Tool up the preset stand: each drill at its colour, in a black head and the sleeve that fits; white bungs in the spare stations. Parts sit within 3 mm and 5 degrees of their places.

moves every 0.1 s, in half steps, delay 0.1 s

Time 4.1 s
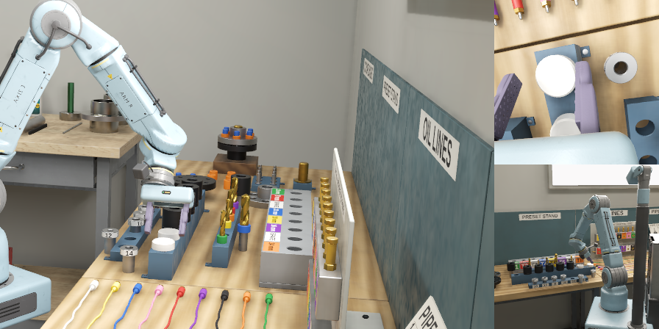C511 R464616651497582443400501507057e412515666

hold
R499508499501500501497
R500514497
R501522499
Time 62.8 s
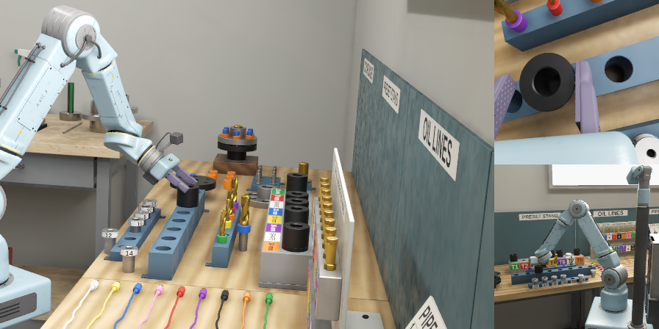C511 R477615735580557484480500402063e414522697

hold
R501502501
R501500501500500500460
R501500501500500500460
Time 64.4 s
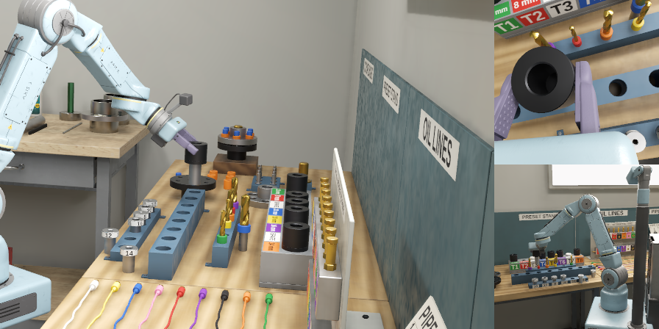C511 R485585737581558490488500401053e404514685

R591460519501470499500
R598472518501468499500
R601480521501468499500
R601486521501468499500
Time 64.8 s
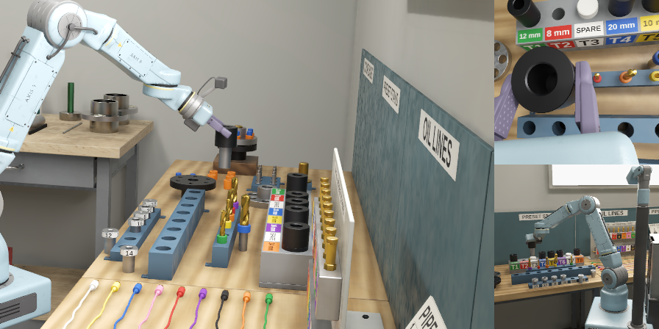C511 R506578741581557508510500401053e414517682

R601492521501468499500
R598500521503466500500
R598508521503466500500
R597518519501468499500
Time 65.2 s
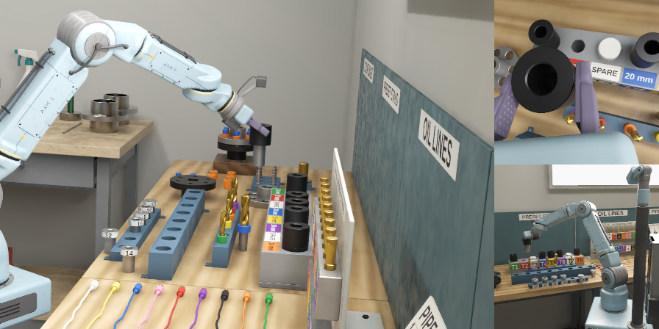C511 R528577745577558528534500406053e432528678

R591530519501470499500
R574552516503476500500
R555568512503482500500
R528560510503488500500
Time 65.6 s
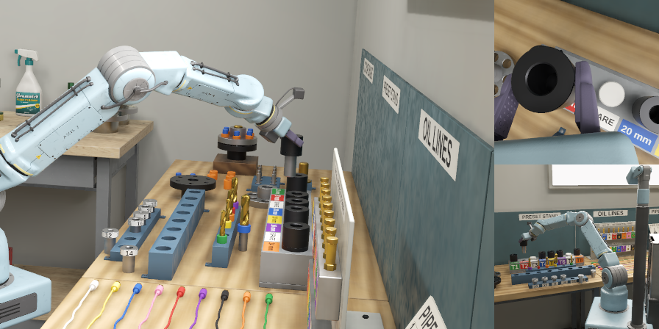C511 R547587748570557542552499414053e451547675

R507544505
R496520501503498500500
hold
hold
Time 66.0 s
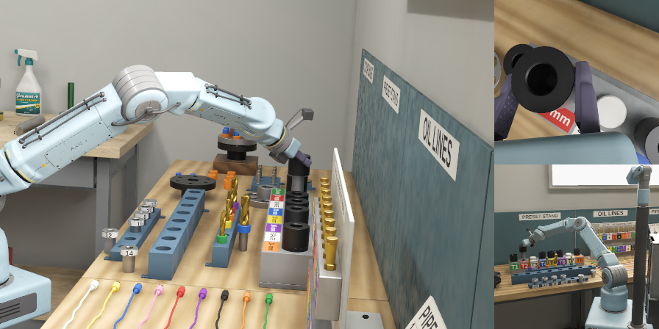C511 R550596749569557545555499416053e453550675

hold
hold
hold
R496494501503500500500
hold
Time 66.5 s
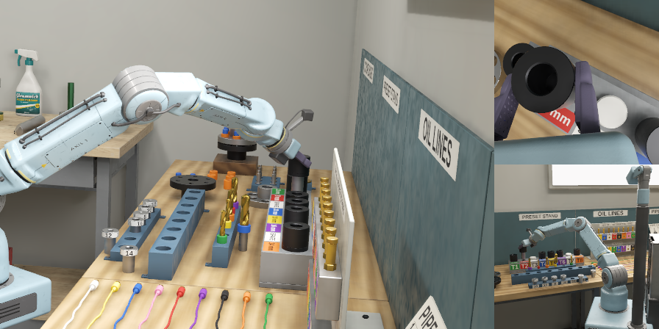C511 R549596749569557545555500416053e453550675

hold
hold
R499502499
R500508500503500500500
R500514500e507508496
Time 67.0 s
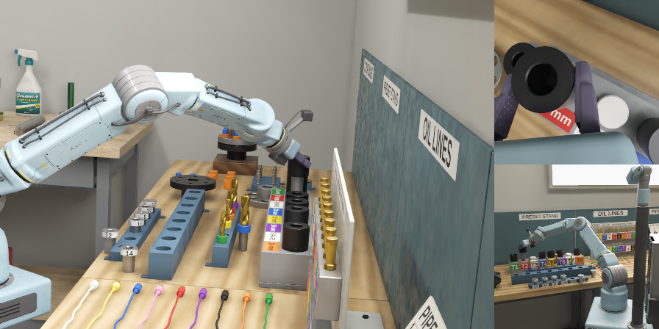C511 R549597750569557545555500416053e454550675

R499516499
R497526497
R499542501
R499544501
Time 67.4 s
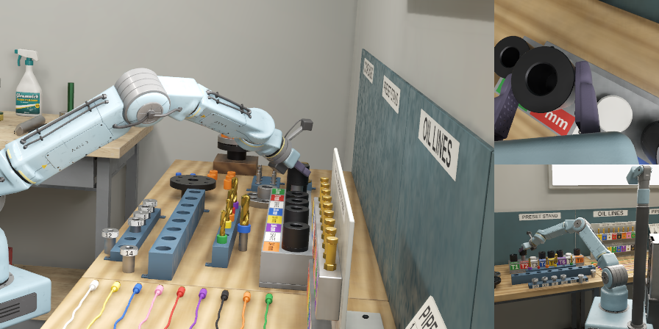C511 R550604750569557545555500416053e455552676

R499540499
R499530499
R499520499
hold
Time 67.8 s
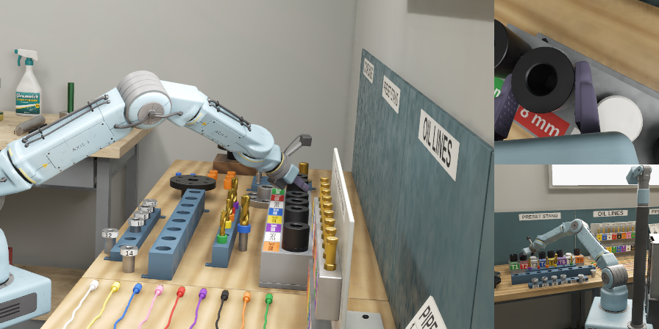C511 R550612750569556545555500416053e455553679

hold
R499502499499500501510
hold
hold
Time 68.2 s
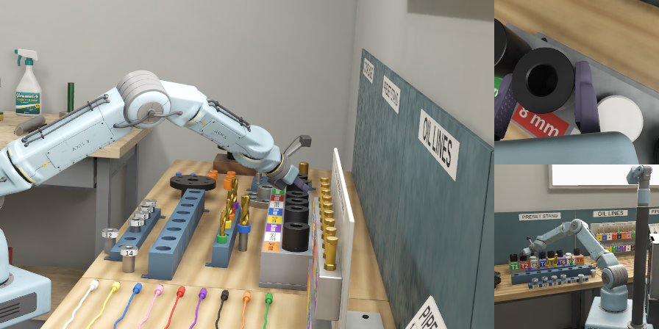C511 R550611749569557545555500416063e455553679

hold
hold
R501498499
R503490497
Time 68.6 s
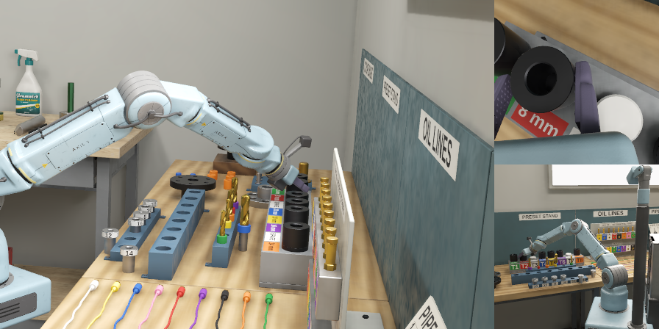C511 R550611749569557545555500416063e455553679

R502476496
R499460499
R493432498500502500500
R485414498500506503500
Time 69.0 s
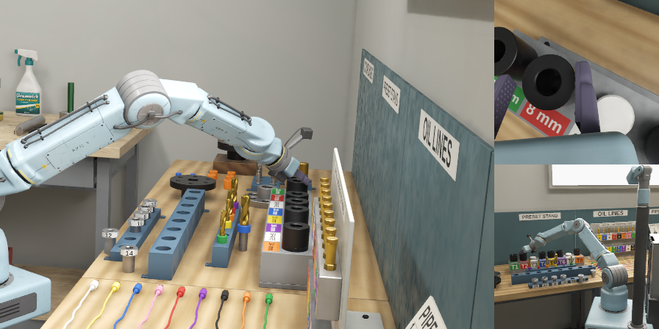C511 R549603749569557545554500416063e454551675

R462420494501514507500
R438446489501520510484
R418478488500526511500
R407504485498532515500
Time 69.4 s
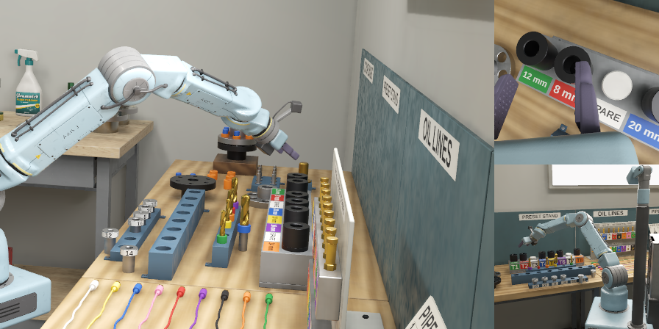C511 R537590747571561535542504409051e442536677

R404522485499534517500e431444528
R404532482501534516500
R404538482499532517500
R402540485499532517500
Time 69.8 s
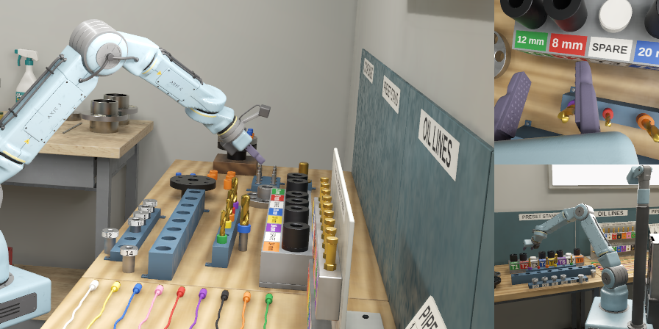C511 R516596743569570518518508402047e427525683

R403542483499534517500
R402544485499534517500
R403544483499532517500
R402544485499532517500
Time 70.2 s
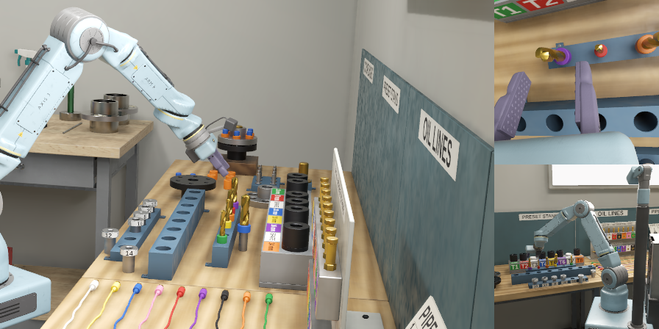C511 R494606740562578502492509401047e418521687

R402542485499532517500
R400544486499532517500
R400542486499532517500
R400540486499534517500
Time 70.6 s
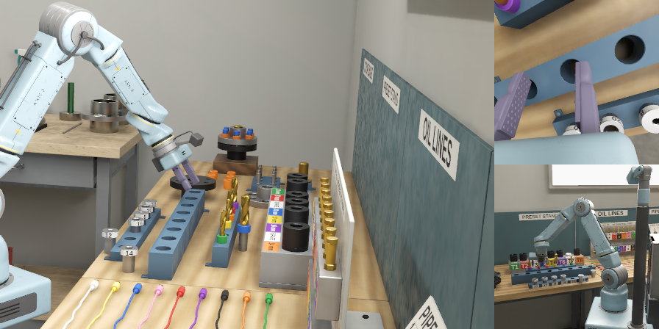C511 R472615737551585488467507406047e412519690

R402536485499534517500e491498508
R407532488499530517500
R427522491501522513500
R449514495500516508500
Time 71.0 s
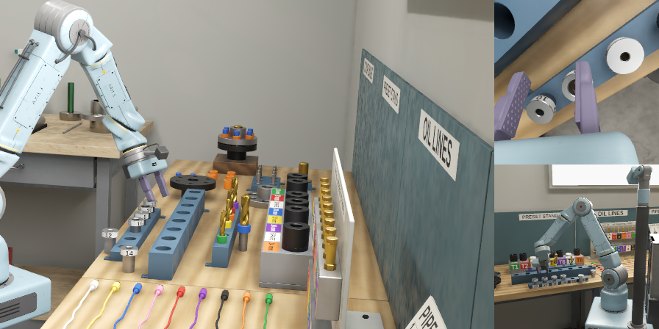C511 R453621734538590478447502415047e409518692

R476506495
hold
hold
hold
hold
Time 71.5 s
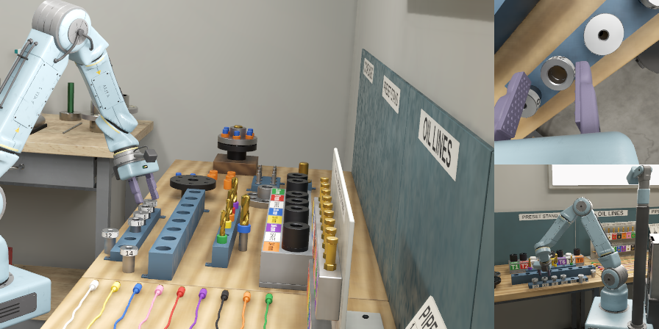C511 R450622733535591477444501417047e409518692

hold
hold
R501502501
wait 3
R501500501497500497497
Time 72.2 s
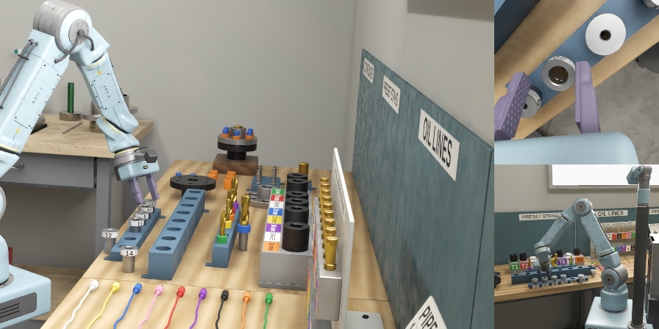C511 R450622734535591477444501417047e409518693

R501500501495500491500
R501500504493500490500
R500500503495500491500
R501506501497500494500
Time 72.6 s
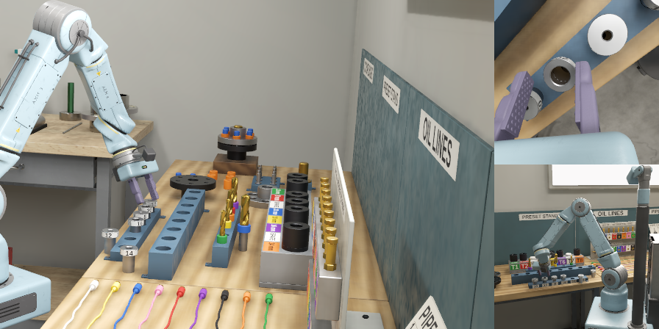C511 R450622734541587473444501417044e409519696

R500512500
R500518500
R500522500
R501518501
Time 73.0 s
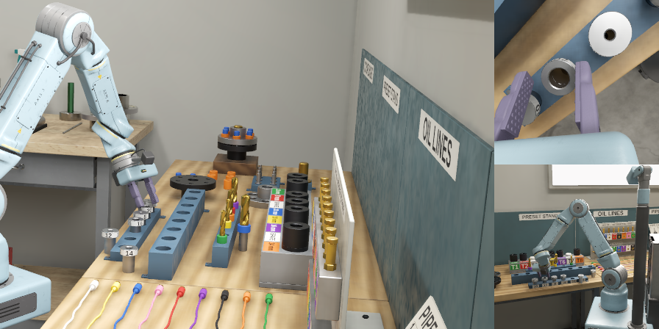C511 R450626734542587473444501417044e410520698

R504510504
R503504503
hold
R500500500500500500460
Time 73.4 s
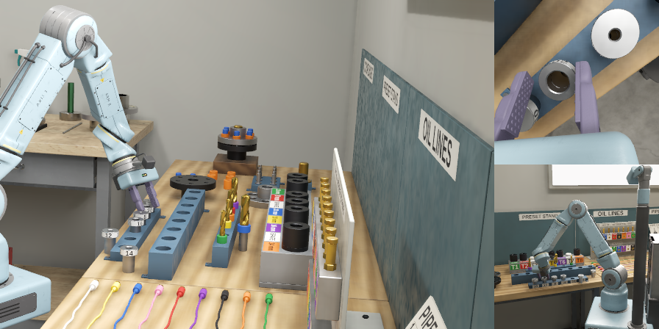C511 R451627735542587473444501417044e411521699

R500500500500500500460
R501500501500500500460
R501500501500500500490
R500496500500500500490
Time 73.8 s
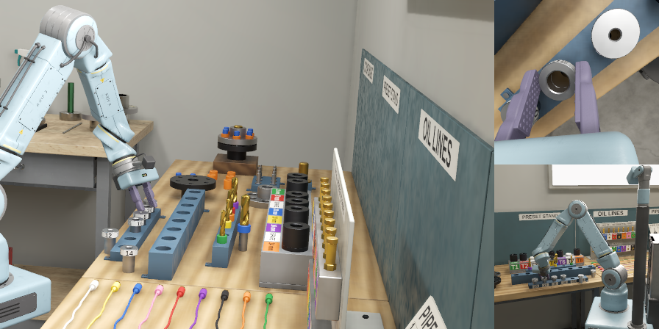C511 R451627735542587472444501417035e411521699

R500480500500500500490
R500458500
R501430501
R510408499
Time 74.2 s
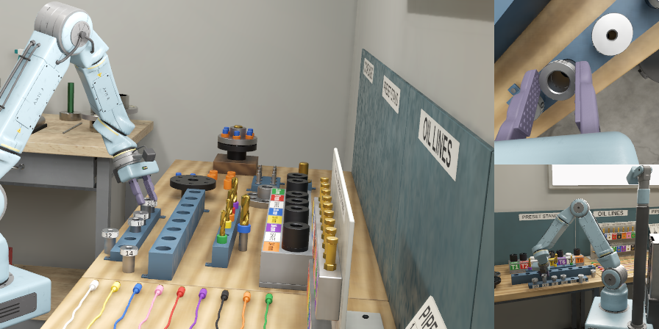C511 R451618735542587473444501417035e407518695

R534412490
R563428485
R587444482
R596456480
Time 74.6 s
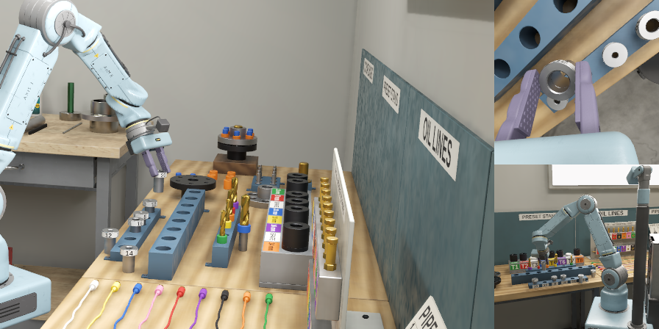C511 R463602732541587473444501417035e404515688

R600468478
R603472479e547518492
R603474479
R604476477
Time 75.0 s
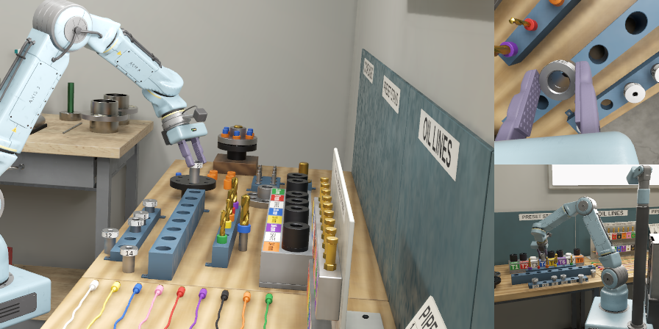C511 R486595727541587472444501417035e414518686

R603480479
R604482477
R606484476
R604484477
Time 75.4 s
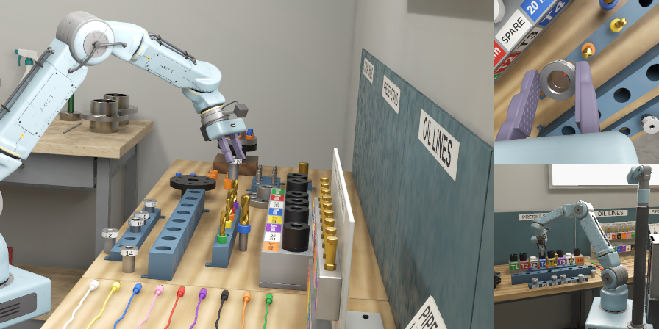C511 R509591722541587473444501417035e426525687

R604488477
R606492479
R601502480
R596510480
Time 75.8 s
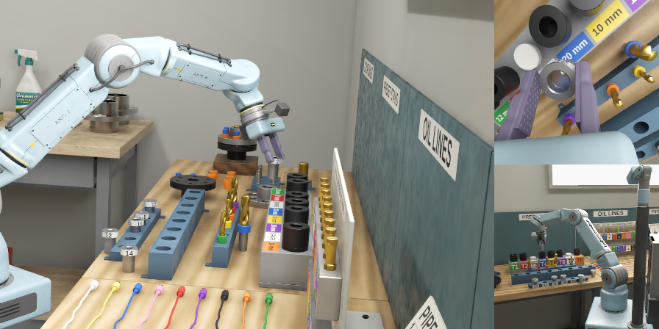C511 R532589717541587473444501417035e441538689

R566522486
R531526493
R509514498
hold
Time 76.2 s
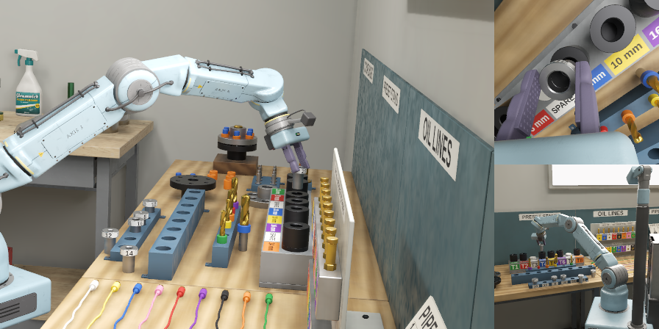C511 R541594714542587472444501417035e447547691

R499500501
hold
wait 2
R500506500
R500512500
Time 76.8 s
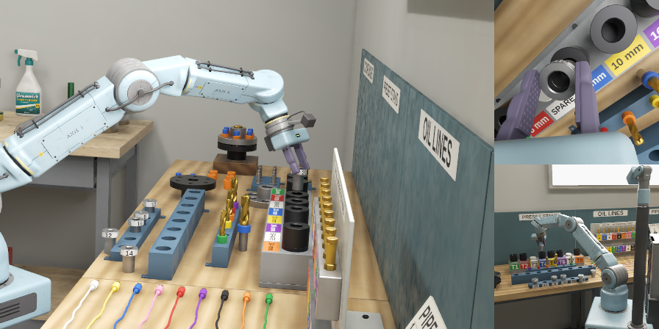C511 R541594715542587473444501417035e447547691

R500516500
R500522500
R500536500e509508492
R500548500
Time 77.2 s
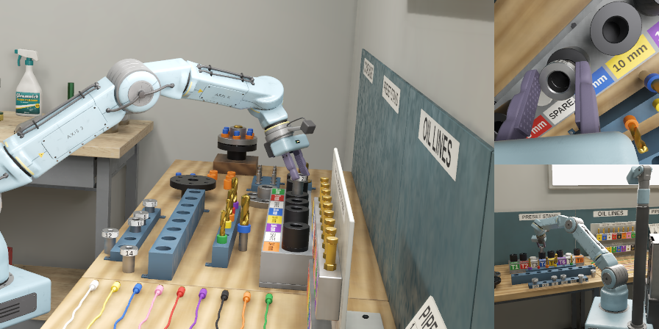C511 R541600715542587472444501417035e448548690

R500540500
R500522500
R500510500
hold
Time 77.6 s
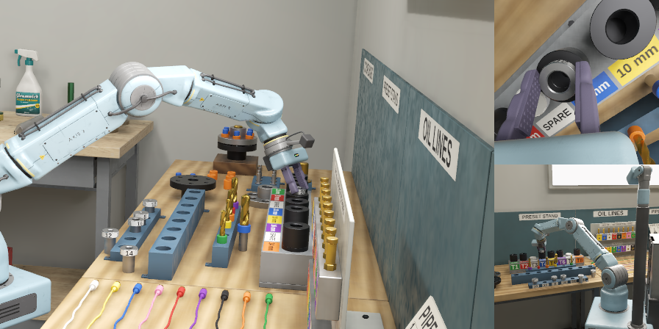C511 R541606715542586473444501417035e449549689

hold
R500502500499500501510
hold
hold
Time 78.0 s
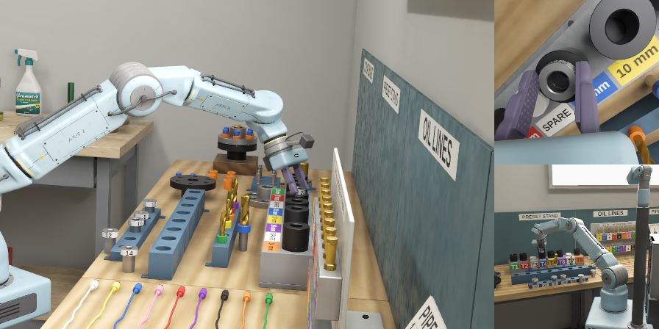C511 R541606715542586472444500417045e449549689

hold
R500498500
R499494496
R496482496
R496468498
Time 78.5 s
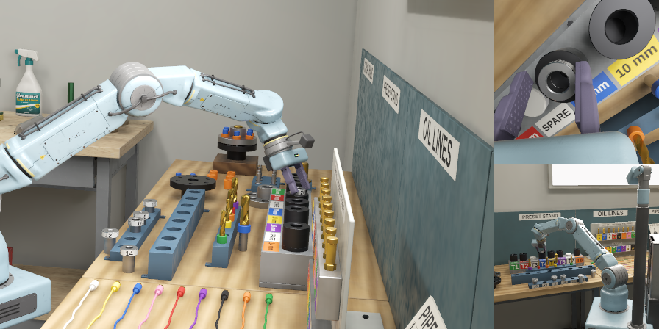C511 R541605714542587472444500417045e449548689

R479460501500500497500
R448464502499498496500
R421474503497496494503
R406494505496496493500
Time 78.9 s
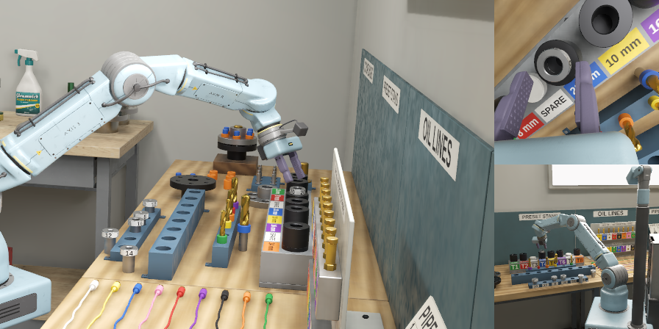C511 R533597714544585472445501416045e440537687

R399510503495496494500
R397518503495496494500
R396524506496496493500e437452493
R396528506496496493500
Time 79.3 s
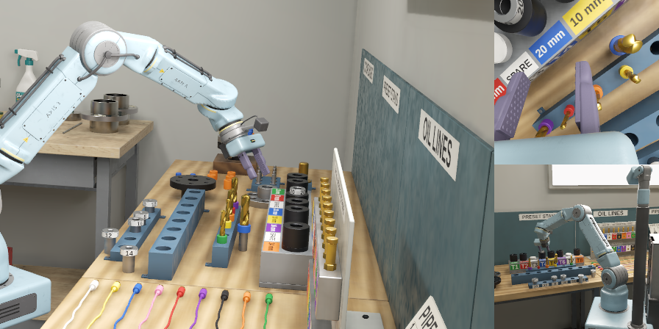C511 R511600715550582470448501415048e424524685

R398530504496496496500
R399532503496498496500
R399534503496498493500
R399534506496496493500
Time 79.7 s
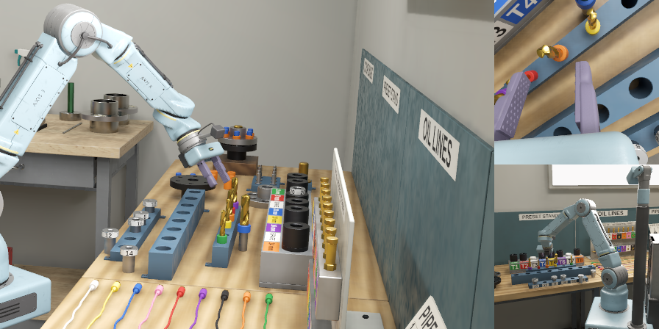C511 R489606716555578470450501413048e412518686

R399534506496496493500
R401534505495496494500
R401534505495496494500
R404534505496496493500
